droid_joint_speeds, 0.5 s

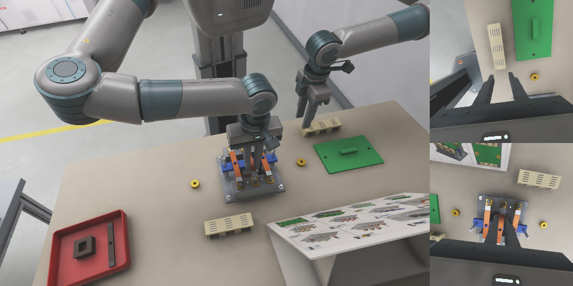R joints 83 34 -102 115 -103 78 -87, 514 -133 99, 0 0 -100, -17 -98 0, 15. L joints 77 32 -103 131 -112 83 1, 407 110 81, 0 0 -100, 98 -17 0, 42. Torso joints 826. Base. Camera 851 -314 676, -61 15 -78, 34 94 -9

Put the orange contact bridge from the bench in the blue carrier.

[-0.03, -0.01, -0.02, -0.02, -0.04, -0.02, 0.00, 0.95, 0.00, 0.00, 0.00, 0.00, 0.00, 0.00, 0.00, 0.67, 0.000, 0.000, 0.000, 0.000]
